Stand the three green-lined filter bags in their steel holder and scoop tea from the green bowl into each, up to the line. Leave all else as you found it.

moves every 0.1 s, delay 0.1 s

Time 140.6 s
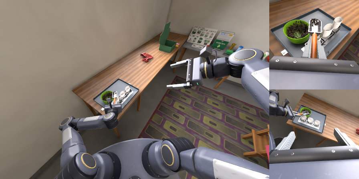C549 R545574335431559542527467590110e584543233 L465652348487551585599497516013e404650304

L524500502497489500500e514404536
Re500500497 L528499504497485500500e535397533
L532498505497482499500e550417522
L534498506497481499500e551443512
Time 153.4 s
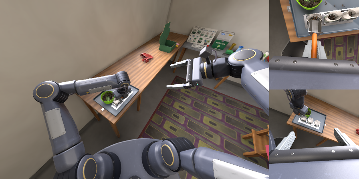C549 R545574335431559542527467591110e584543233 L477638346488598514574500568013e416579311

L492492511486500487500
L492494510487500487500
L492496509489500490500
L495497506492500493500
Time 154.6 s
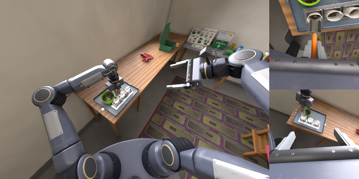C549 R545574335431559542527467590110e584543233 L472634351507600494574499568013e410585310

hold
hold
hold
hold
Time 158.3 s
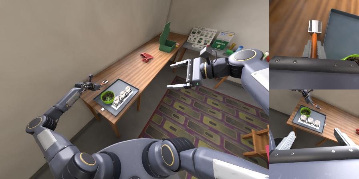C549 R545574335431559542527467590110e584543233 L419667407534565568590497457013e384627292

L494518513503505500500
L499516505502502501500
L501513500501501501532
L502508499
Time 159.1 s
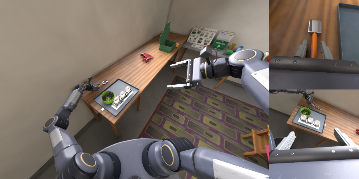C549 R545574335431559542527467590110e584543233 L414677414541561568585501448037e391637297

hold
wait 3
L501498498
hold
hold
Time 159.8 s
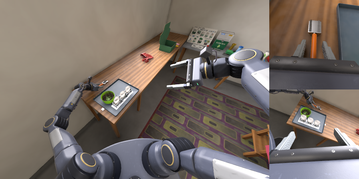C549 R545574335431559542527467591110e584543233 L414677414541561568585501448045e391637297

hold
L499493494
L496485489
L492476484
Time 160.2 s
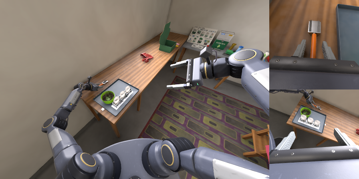C549 R545574335431559542527467591110e584543233 L414676413541561568585501448045e390637296

L491471481
L489467478
L488466476
L488467476
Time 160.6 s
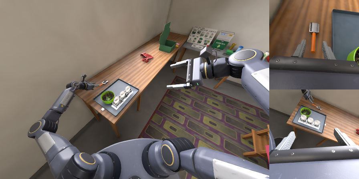C549 R545574335431559542527467591110e584543233 L409664406541561568585501448045e383630289

L489469477
L491476482
L495485488
L498492493
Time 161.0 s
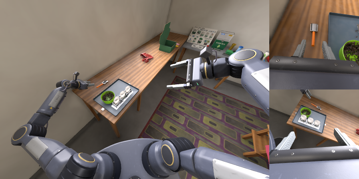C549 R545574335431559542527467590110e584543233 L404651397541561568585501448045e377623280

hold
hold
hold
hold
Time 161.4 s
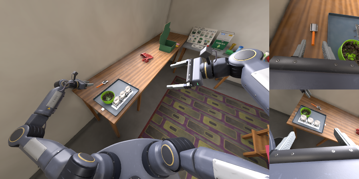C549 R545574335431559542527467590110e584543233 L403649395541561568585501448045e376622279

hold
hold
hold
hold
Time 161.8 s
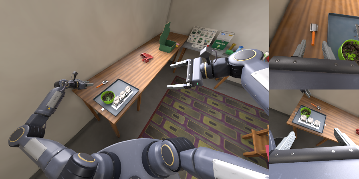C549 R545574335431559542527467590110e584543233 L403649395541561568585501448045e376622279

hold
hold
hold
hold
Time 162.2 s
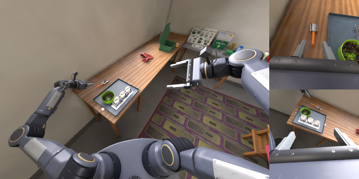C549 R545574335431559542527467590110e584543233 L403649395541561568585501448045e376622279

done
